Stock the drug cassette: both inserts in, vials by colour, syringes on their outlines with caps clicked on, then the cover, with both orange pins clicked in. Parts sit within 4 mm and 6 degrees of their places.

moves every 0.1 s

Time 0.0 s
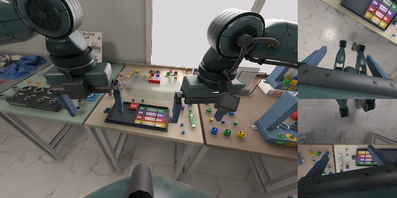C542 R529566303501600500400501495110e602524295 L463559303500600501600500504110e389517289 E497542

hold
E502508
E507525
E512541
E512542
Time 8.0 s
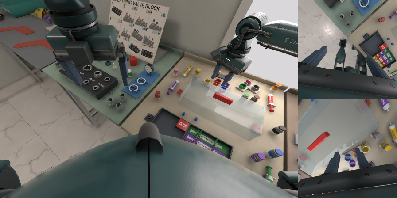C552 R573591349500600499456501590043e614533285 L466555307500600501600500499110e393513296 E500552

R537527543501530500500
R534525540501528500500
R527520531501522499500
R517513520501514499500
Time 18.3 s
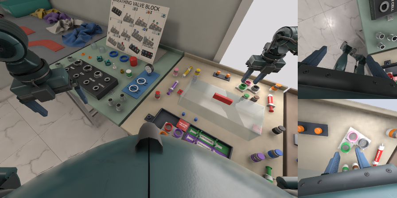C552 R616601358500600500598500480043e615538283 L429581306500600500592500540110e366531265 E500552

R497510503500499500500
R497515503
R498517502
R499515501
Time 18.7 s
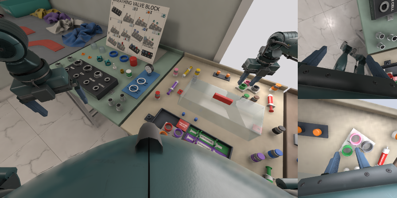C552 R615607359500600500598500481043e614540285 L429581306500600500592500540110e366531265 E500552

R500511500
R500506500
hold
hold
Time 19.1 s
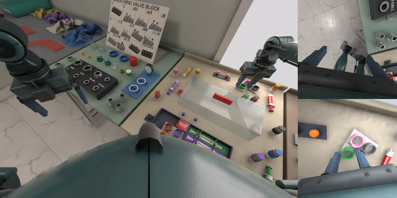C552 R615610359500600500598500481043e614542285 L429581306500600500592500540110e366531265 E500552

R500500500500500500476
hold
hold
hold
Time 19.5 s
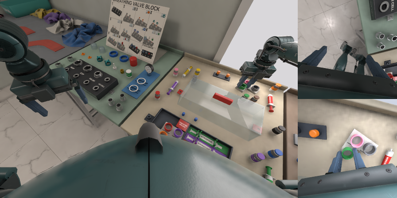C552 R615610359500600500598500481030e614542285 L429581306500600500592500540110e366531265 E500552

hold
hold
R500488500
R498473499
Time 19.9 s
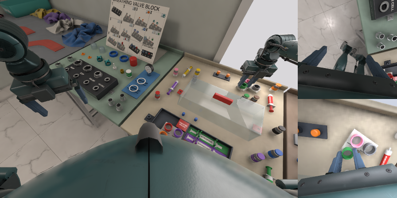C552 R615607359500600500598500481029e614541285 L429581306500600500592500540110e366531265 E500552

R491457497e507479492
R482449492500498500500
R468452486500497500500
R456463480500496500500
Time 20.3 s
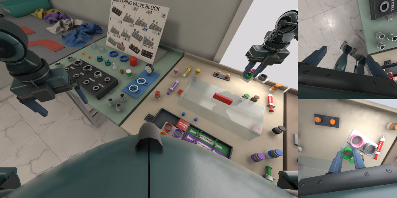C552 R605587354501600501599499484029e617533281 L429581306500600500592500540110e366531265 E500552

R447478476500495501500
R442489474499494501500
R439495473499494501500
R438498473500494501500
